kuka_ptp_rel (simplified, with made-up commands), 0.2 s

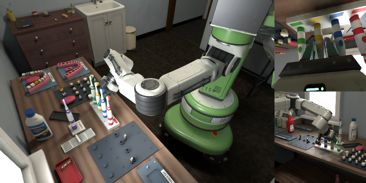R joints 16 90 97 110 -45 -96 -105, 630 -446 82, 66 -25 -71, 35 94 1, 37. Torso joints 210. Camera 1027 38 711, -61 -39 -68, -55 84 1

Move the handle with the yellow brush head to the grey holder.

PTP_REL {A1 -0.02, A2 -0.06, A3 0.02, A4 -0.02, A5 0.02, A6 -0.03, A7 -0.01}
GRIP(0.2)
